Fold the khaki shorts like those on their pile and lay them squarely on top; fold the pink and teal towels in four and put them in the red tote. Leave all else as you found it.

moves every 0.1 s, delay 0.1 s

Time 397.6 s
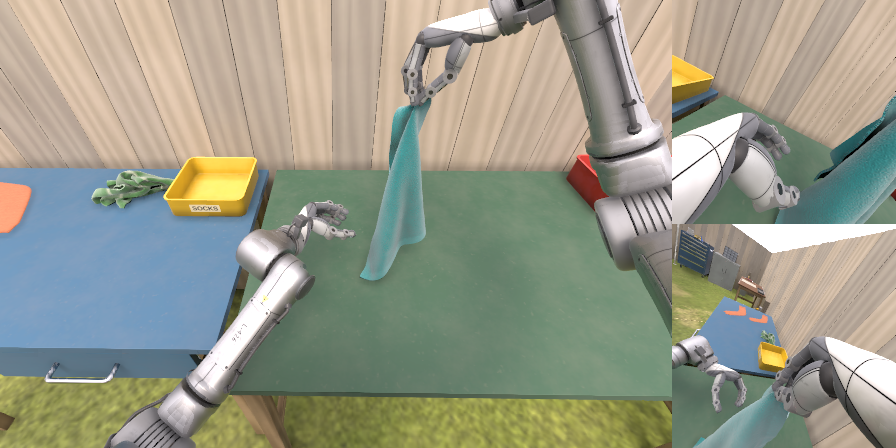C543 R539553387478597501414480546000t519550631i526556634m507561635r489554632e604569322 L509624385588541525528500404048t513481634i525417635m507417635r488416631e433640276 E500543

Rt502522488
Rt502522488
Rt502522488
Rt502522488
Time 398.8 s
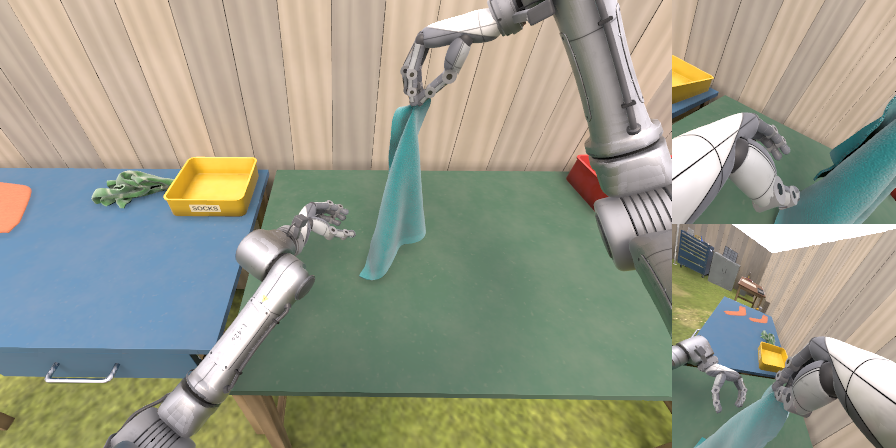C543 R539553387478597501414480546000t519550631i526556634m507561635r489554632e604569322 L508624385588541525527500404048t513481634i525417635m507417635r488416631e433640276 E500543

Rt502522488 L499499499
Rt502522488
Rt502522488
Rt502522488
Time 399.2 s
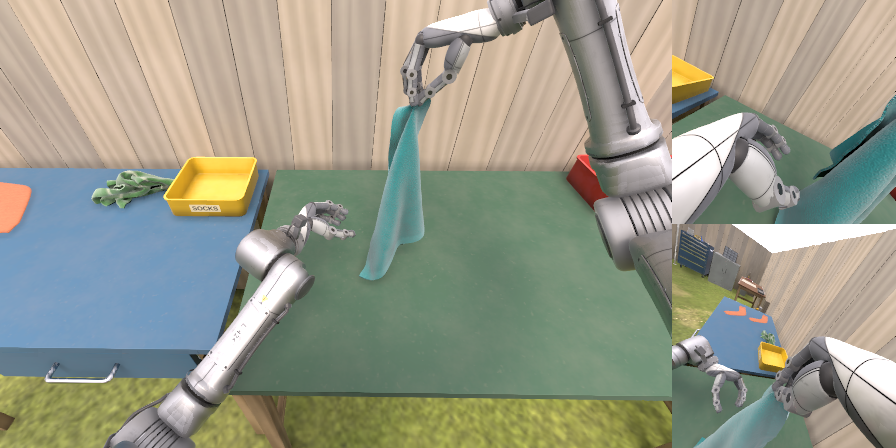C543 R539553387478597501414480546000t519550631i526556634m507561635r489554632e603569322 L508624385588541525527500404048t513481634i525417635m507417635r488416631e433640276 E500543

Rt502522488
Rt502522488
Rt502522488
Rt502522488 L500499500
Rt502522488 L502498501e497497505
Rt502522488 L504498502501500498500e496497507
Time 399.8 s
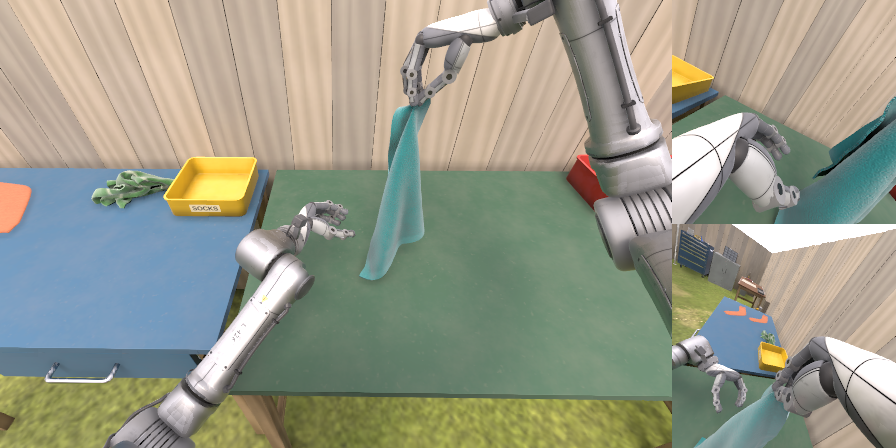C543 R539553387478597501414480546000t519550631i526556634m507561635r489554632e604569322 L509624385588541525527500404048t513481634i525417635m507417635r488416631e433640276 E500543

Rt502522488 L505498503501500497500e497497507
Rt502522488 L507497505501499497500e500497507
Rt502522488 L508497505501499497500e503496508
Rt502522488 L509498505501500496500e504497507
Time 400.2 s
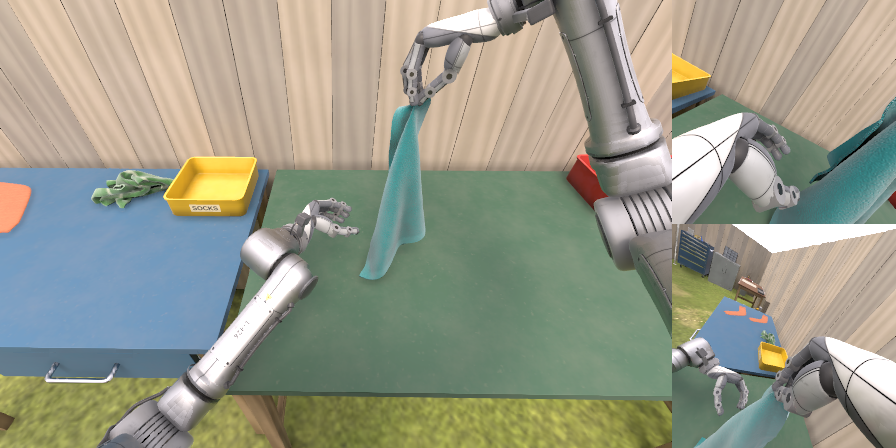C543 R539552387478597501414480546000t519550631i526556634m507561635r489554632e604569322 L512623387589537526528500404048t513481634i525417635m507417635r488416631e432638279 E500543

Rt502522488 L509499506502500496500e504497507
Rt502522488 L509499506502500497500e504496508
Rt502522488 L510499506501500498500e505496509
Rt502522488 L510500506e505495510
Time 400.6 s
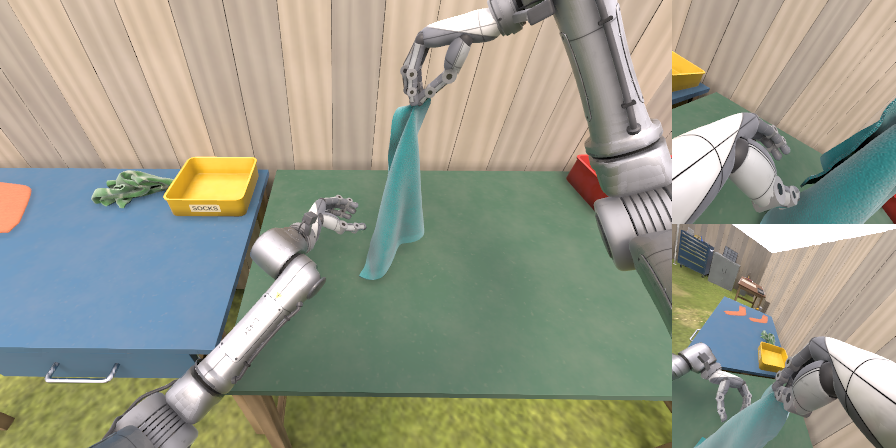C543 R539553387478597501414480546000t519550631i526556634m507561635r489554632e603569322 L516623390591532527528501404048t513481634i525417635m507417635r488416631e434637281 E500543

Rt502522488 L509501506e504495511
Rt502522488 L509500506e506495510
Rt502522488 L510501505e509496507
Rt502522488 L510500504e510497506
